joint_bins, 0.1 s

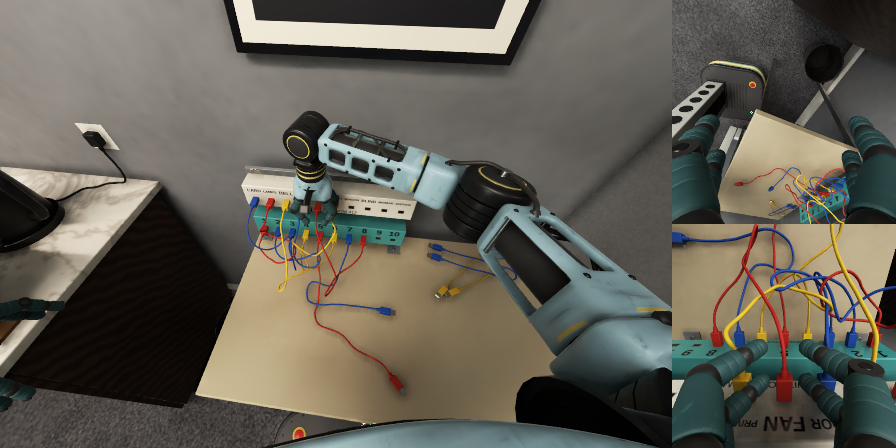R joints 77 12 -78 70 72 -93 -18, 544 -33 979, 4 -2 -100, 28 96 0, 27, tips 19 -22 131, 19 21 131, -19 22 131, -19 -22 131. L joints 74 115 -79 120 109 -79 -167, 303 440 1021, 5 -26 -96, 99 16 1, 112, tips 19 66 131, 19 -66 131, -19 -66 131, -19 66 131. Torso joints 751. Base. Camera 128 -11 1446, 62 -11 -77, -17 -99 0

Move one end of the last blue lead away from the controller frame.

128 130 129 134 129 126 132 63 128 128 128 128 128 128 128 128 128 128 128 128 128 128 128 128 128 128 128 255 128 128 128 128 128 128 128 128 128 128 128 128 128 128 128 128
